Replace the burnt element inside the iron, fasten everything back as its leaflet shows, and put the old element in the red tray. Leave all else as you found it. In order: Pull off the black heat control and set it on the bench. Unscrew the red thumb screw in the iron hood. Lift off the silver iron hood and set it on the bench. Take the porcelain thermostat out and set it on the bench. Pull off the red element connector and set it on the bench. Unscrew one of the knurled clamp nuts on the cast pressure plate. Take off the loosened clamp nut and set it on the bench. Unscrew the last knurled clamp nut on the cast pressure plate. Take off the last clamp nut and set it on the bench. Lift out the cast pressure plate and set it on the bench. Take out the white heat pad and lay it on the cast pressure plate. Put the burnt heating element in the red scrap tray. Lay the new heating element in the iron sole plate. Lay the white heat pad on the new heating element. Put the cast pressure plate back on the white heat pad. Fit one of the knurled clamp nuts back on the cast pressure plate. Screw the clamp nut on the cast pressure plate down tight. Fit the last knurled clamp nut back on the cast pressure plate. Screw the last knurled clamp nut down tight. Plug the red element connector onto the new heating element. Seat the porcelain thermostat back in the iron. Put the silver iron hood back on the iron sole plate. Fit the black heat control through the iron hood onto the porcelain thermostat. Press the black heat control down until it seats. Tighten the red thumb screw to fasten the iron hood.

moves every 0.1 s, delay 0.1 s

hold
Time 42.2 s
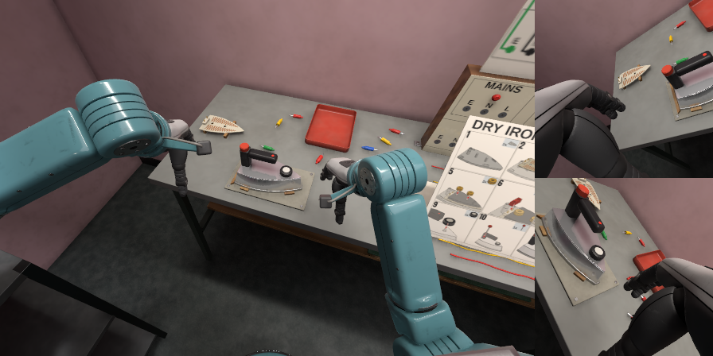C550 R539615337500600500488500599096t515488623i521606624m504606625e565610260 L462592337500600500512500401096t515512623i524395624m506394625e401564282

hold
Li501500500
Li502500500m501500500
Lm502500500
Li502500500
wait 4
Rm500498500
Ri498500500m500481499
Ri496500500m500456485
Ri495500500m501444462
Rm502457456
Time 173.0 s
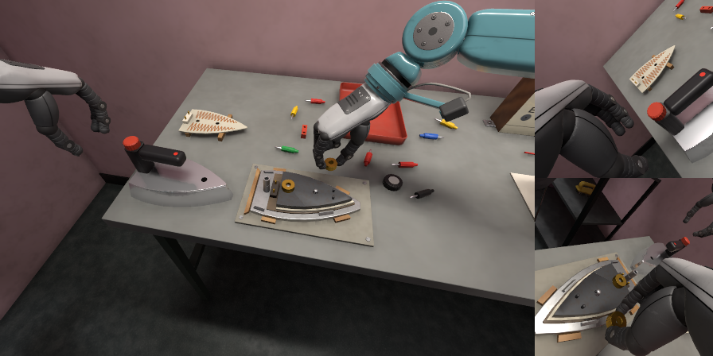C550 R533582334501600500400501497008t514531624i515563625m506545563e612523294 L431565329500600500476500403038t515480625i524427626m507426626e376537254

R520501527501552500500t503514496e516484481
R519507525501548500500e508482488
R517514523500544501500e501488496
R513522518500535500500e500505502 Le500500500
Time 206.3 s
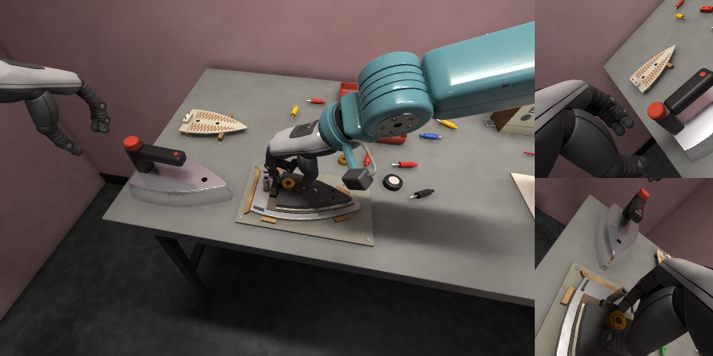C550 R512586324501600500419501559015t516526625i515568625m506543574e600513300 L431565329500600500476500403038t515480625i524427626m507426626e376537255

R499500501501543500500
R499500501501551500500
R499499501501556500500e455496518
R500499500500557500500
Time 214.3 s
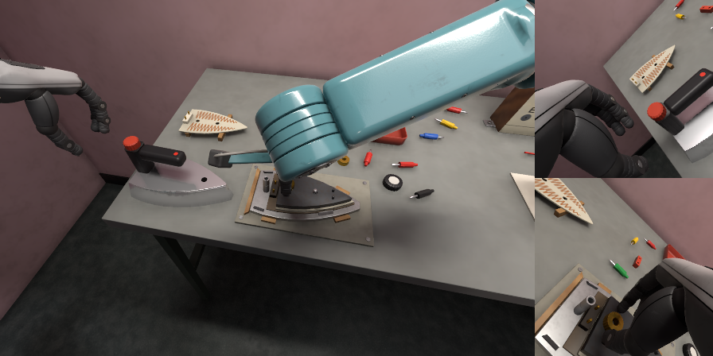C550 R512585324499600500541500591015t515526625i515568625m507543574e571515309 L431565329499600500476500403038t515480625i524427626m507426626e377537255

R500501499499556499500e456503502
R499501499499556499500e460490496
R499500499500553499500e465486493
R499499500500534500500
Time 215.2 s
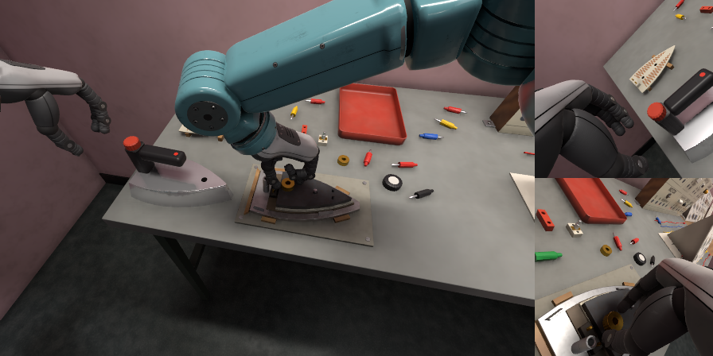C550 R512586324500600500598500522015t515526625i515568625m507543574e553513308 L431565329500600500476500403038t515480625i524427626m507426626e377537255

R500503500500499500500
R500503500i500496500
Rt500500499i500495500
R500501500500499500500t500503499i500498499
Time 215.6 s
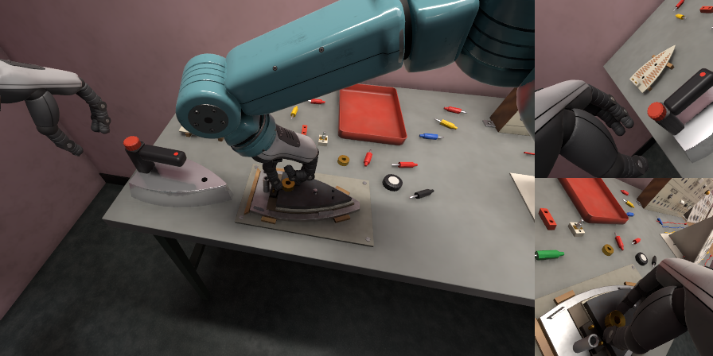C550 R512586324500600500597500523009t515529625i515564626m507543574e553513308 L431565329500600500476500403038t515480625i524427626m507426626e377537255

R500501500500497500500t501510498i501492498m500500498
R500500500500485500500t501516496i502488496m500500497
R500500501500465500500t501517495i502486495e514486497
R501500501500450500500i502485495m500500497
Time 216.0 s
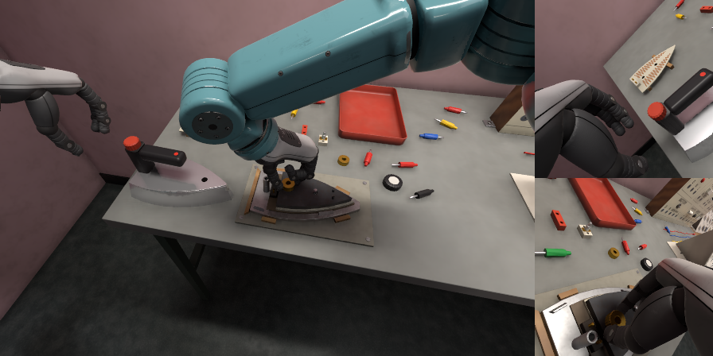C550 R512587324500600500589500546007t515531624i515563625m507543571e555511308 L431565329500600500476500403038t515480625i524427626m507426626e377537255

R501500500500444500500m500500497
R500500500500443500500m500500497e538489496
R500500501500444500500m500500497
R501500501500444500500e551495492
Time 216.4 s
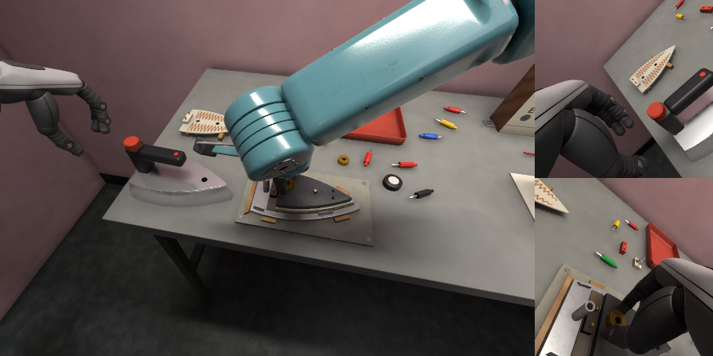C550 R512587324501600500527500596007t515531624i515563625m507543568e570506307 L431565329500600500476500403038t515480625i524427626m507426626e376537255

R501500500500444501500m500500497
R500500500500443501500e555506487
R500500500499443500500m500500497
R501500500499450500500e535499485
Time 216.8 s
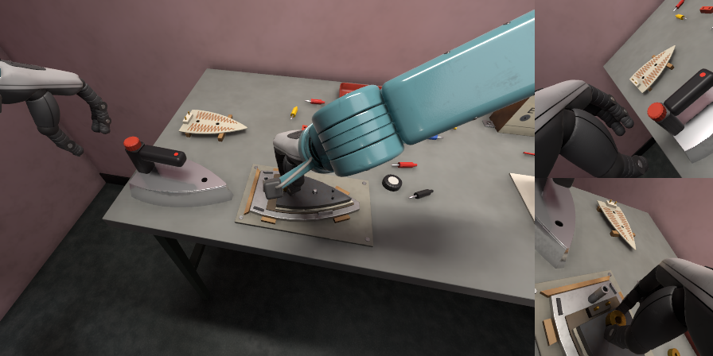C550 R512588324501600500447501585007t516532624i515563625m507543565e591508302 L431566329500600500476500403038t515480625i524427626m507426626e376537255

R500500501500462501500
R500500500500470501500m500501499e504489492
R500500500499474501500
R500500501499475500500e502497498
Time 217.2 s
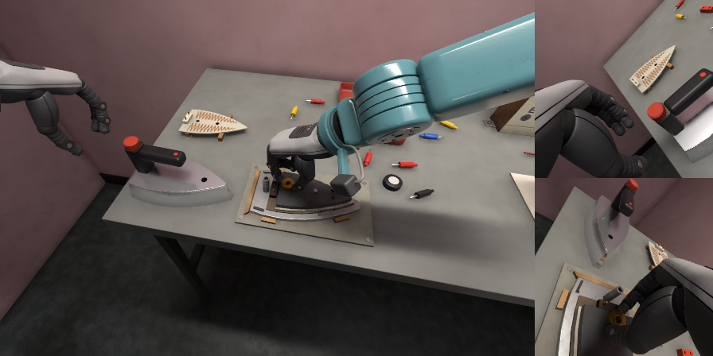C550 R512587324500600500413500550007t515532624i515564625m507544563e595504298 L431565329500600500476500403038t515480625i524427626m507426626e376537255

R500499501500474500500e511521504
R500499501500473500500e517537507
R500499501500473500500e514542508
R499499500500471500500e508545509
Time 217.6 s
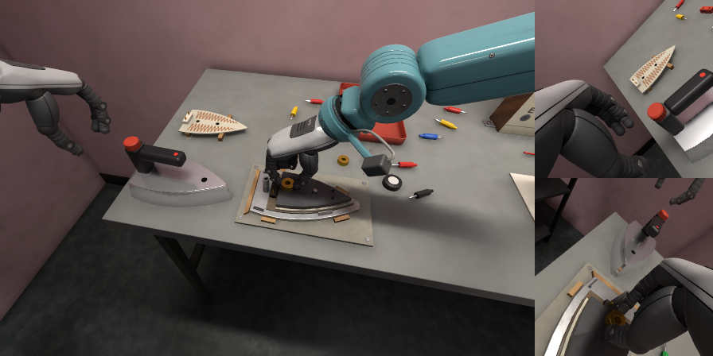C550 R512586324501600500401501514007t516532624i515563625m507544563e600516301 L431565329500600500476500403038t515480625i524427626m507426626e376537255

R500499500500462500500e497546512
R500499500500452500500
R500498500500445501500
R500498500500443501500e459513518
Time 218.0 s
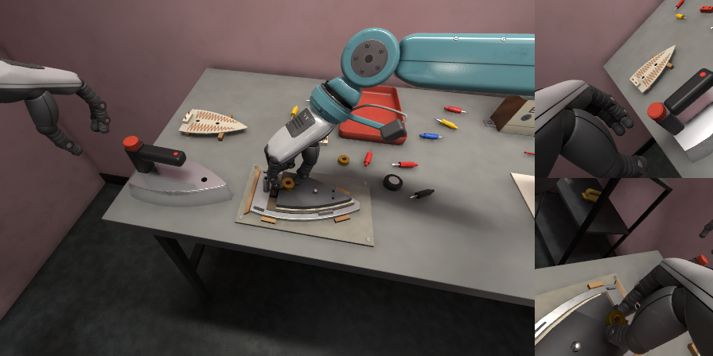C550 R512586324500600500413500451007t515532624i515563625m507544563e594531306 L431565328500600500476500403038t515480625i524427626m507426626e377537254

R500499500500443500500
R499500500501443499500e447502514
R499501500501443499500e446496510
R500500500501446499500
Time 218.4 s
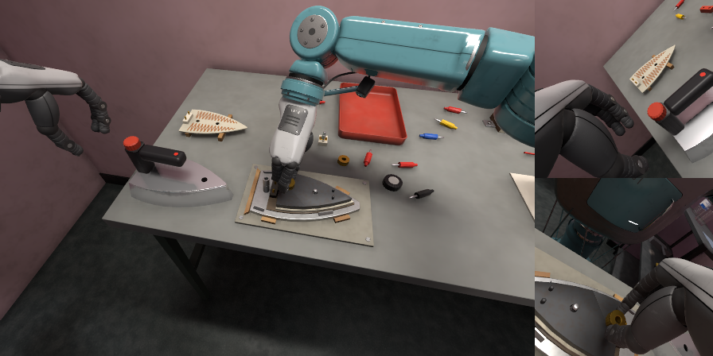C550 R512586324499600499477499403007t515532624i515563625m507544563e573533312 L431565329499600500476500403038t515480625i524427626m507426626e377537255

R500500500501464499500
R500501501501485498500
hold
hold
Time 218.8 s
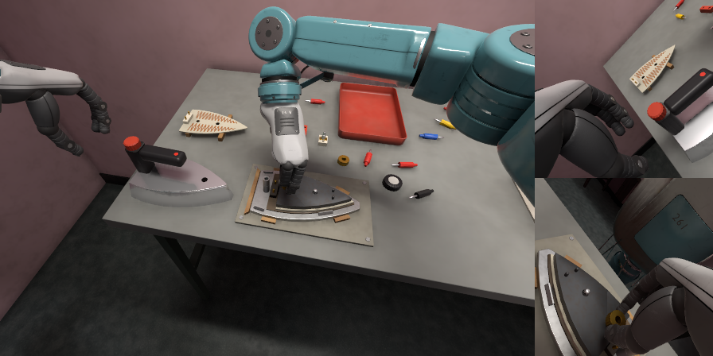C550 R512586324500600499509499400007t515532624i515563625m507544563e565533313 L431565329500600500476500403038t515480625i524427626m507426626e376537255

R500500500
R500499500500505500500e504496500
R500496500500513500500e511495499
R501493501500525500500e522496498
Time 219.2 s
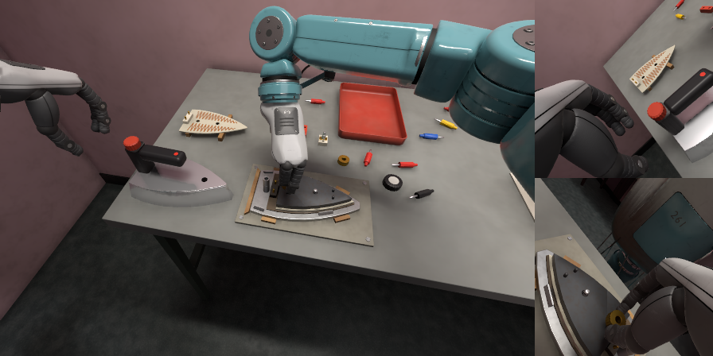C550 R512585324500600500501500400007t515532624i515563625m507544563e567532313 L431565329500600500476500403038t515480625i524427626m507426626e377537254

R502491502501538500500e534495496
R504491505500547500500e543495493
R506491509500552501500e548493489
R510493514500553501500e551493484
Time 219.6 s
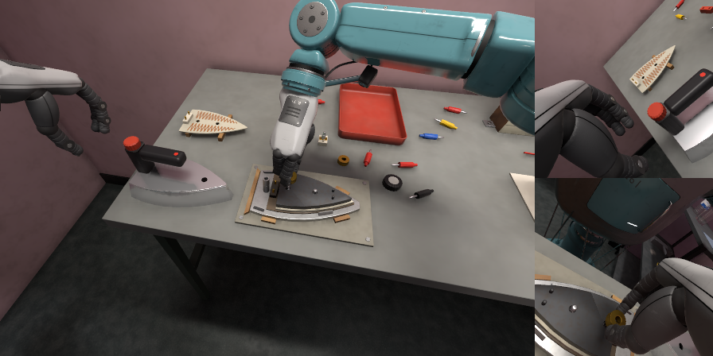C550 R513582326501600500441501419007t515532624i515563625m507544563e583529310 L431565329500600500476500403038t515480625i524427626m507426626e376537254

R515497520500554501500e547492482
R519500525500554500500e543492480
R520501527500554500500e537489479
R519501527500553501500e531485479
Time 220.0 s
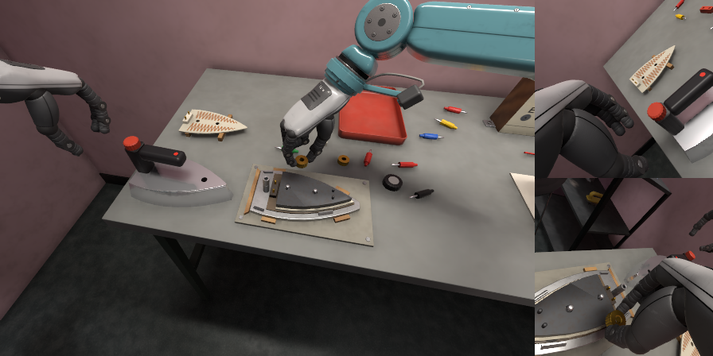C550 R520581336501600500401501485007t515532624i515563625m507544563e601525302 L431565329500600500476500403038t515480625i524427626m507426626e376537254

R518501526501552501500e521479482
R518505525501550500500e511478487
R516511523501546500500e502477492
R515517520500541500500e498490498
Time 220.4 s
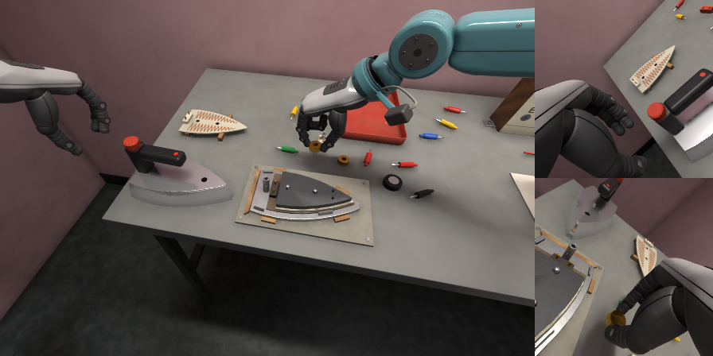C550 R527583346500600500416500554007t515532624i515563625m507544563e607517297 L431565329500600500476500403038t515480625i524427626m507426626e376537255

R510523515500530500500e498505503
R506529509501517500500e497513506
R502523504e497510505
R501510501
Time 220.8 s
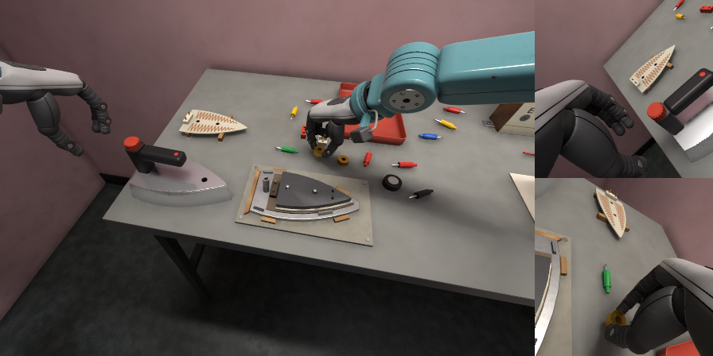C550 R530593350500600499435500576007t515532624i515563625m507544563e606520298 L431565329500600500476500403038t515480625i524427626m507426626e376537254

hold
hold
hold
R500501500
R500502500
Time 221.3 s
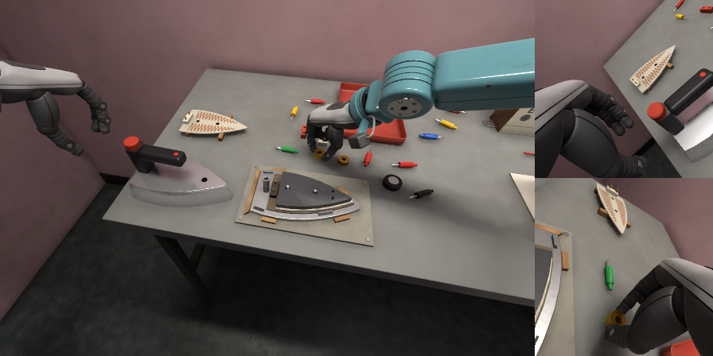C550 R530594351500600500435500576007t515532624i515563625m507544563e606520299 L431565329500600500476500403038t515480625i524427626m507426626e376537255

R500504500
R500505500
R500505500
R500504500
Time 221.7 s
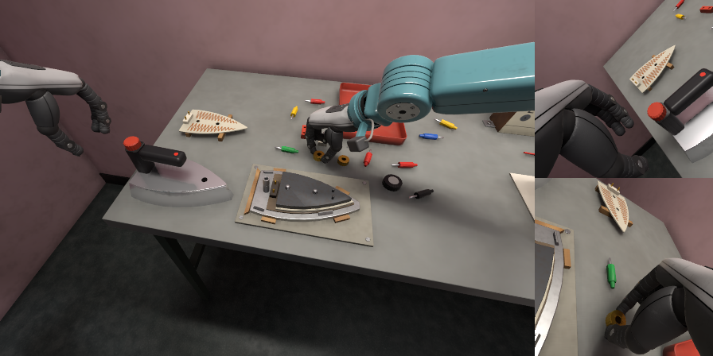C550 R530596351500600500435500576007t515532624i515563625m507544563e605521299 L431565329500600500476500403038t515480625i524427626m507426626e376537255

R500500500
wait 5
Rt501514496
Rt500507498i501493498
Rt500499500i500501500
hold
Rt500498500i500502500
Rt500498500i500502500
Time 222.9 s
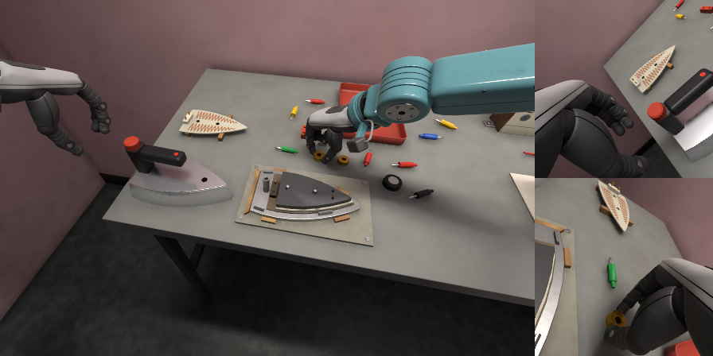C550 R530596351500600500435500576010t515530624i515565625m507544563e605521299 L431565329500600500476500403038t515480625i524427626m507426626e376537255

R500498500t500497500i500503500
R500493500t500493500i500506500m500499504
R500485500i500504500m500500506
R500476500m499500506
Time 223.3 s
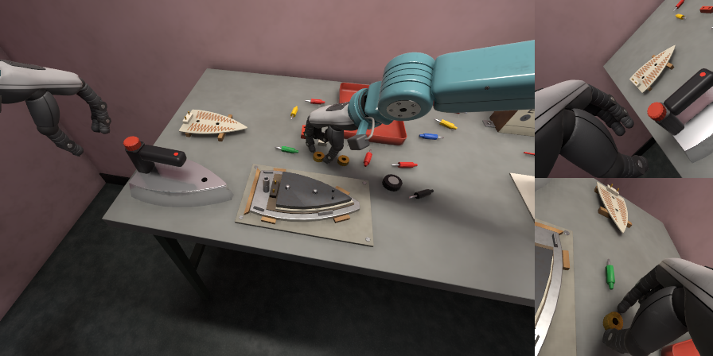C550 R530593351500600500435500576018t515524624i515570625m507544566e606520298 L431565329500600500476500403038t515480625i524427626m507426626e376537255

R500469500m499500506
R499470500m499500505
R500477500m500500502
R500487501m500500502
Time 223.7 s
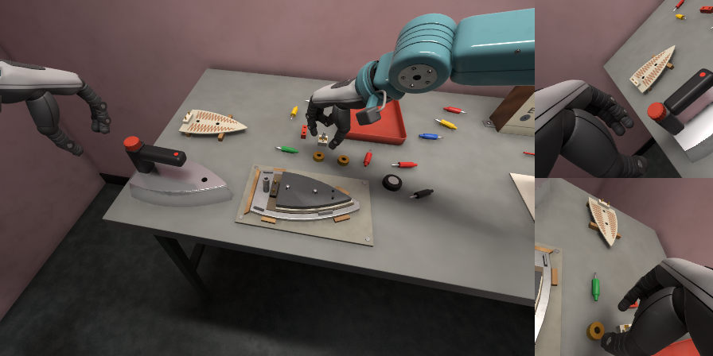C550 R530581351500600500435500576020t515522624i515571625m506544572e607516296 L431565329500600500476500403038t515480625i524427626m507426626e377537255

Rm500500502
hold
R500500500
hold
Ri500501501m500500501
Rt500492502i501510502m499501512
Rt500480502i502521502m499511532
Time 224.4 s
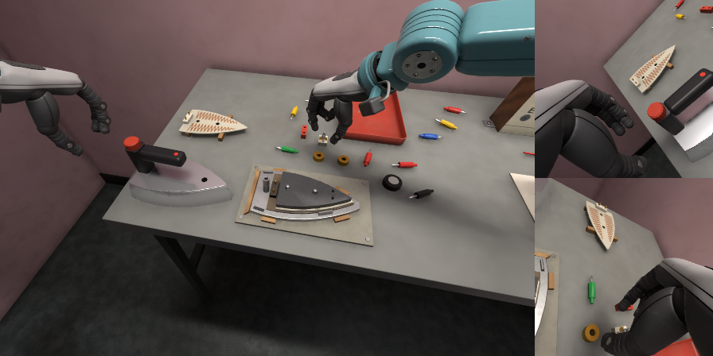C550 R530580351500600500435500576021t515522624i515572626m506543575e607515296 L431565329500600500476500403038t515480625i524427626m507426626e376537255

Rt501471500i504526500m498540547
Rt501473497i507524497m500559538
Rm501546519
Ri505507498m502528503
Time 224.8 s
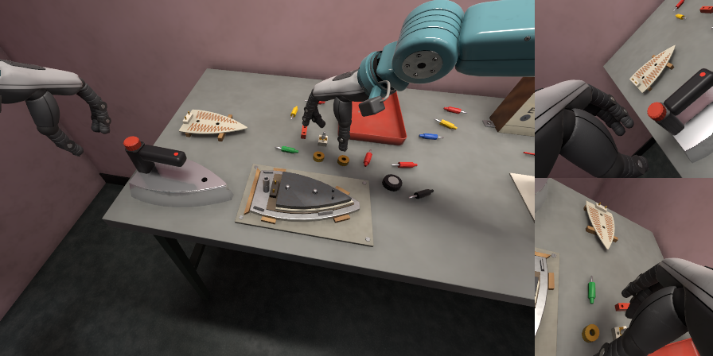C550 R530580351500600500435500576087t515492624i521602626m505588625e607515296 L431565329500600500476500403038t515480625i524427626m507426626e376537255

Ri502502499m501512499
hold
R498500495500504500500t500505501i500493501m500496500e498495500
R495500487500511500500t500511501i500491501m500489500e496490499
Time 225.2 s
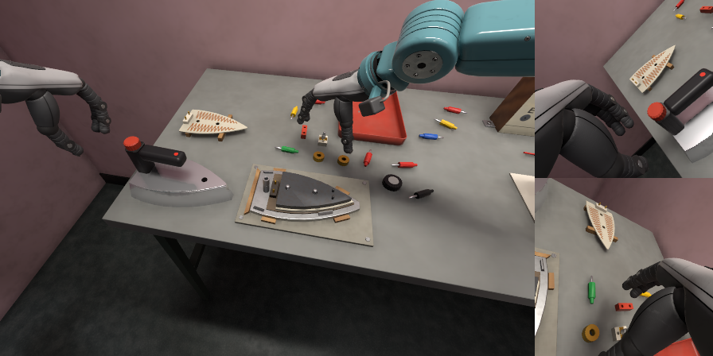C550 R530580351500600500436500577096t515488623i524605624m506606625e607514296 L431565329500600500476500403038t515480625i524427626m507426626e376537255

R491500476500521499500t500508501i500492501e496495502
R487500465499531499500t500506500i500495500m500495500e489497507
R485499459500538500500t500503500e476493513
R484498457501541501500t500509501i500495500m500497500e463485516
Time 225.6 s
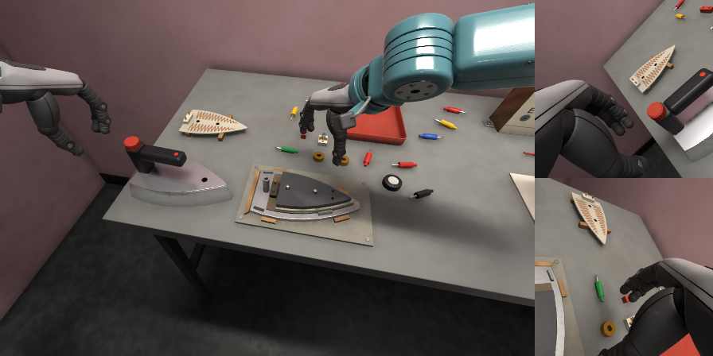C550 R526580339501600499466501594082t515498624i524595625m506595625e602512298 L431565329500600500476500403038t515480625i524427626m507426626e376537255

R485498460501537500500t500501500i500499500m500499500
R488500468500530499500i500501500
R492500479499519500500i500502500
R497500490499509500500
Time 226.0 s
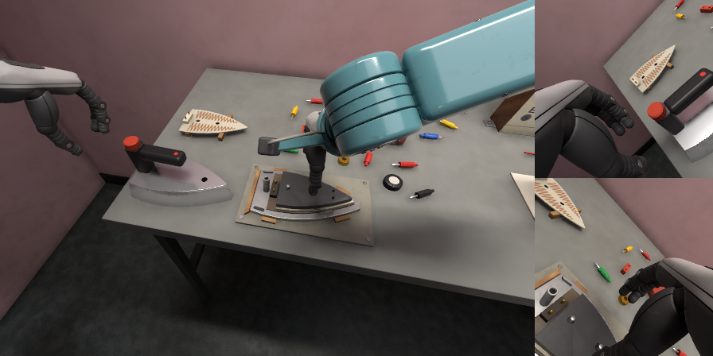C550 R521579324500600501514499599078t515500624i524594625m506594625e586507304 L431565329500600500476500403038t515480625i524427626m507426626e377537255

R500500497
hold
hold
R499511500
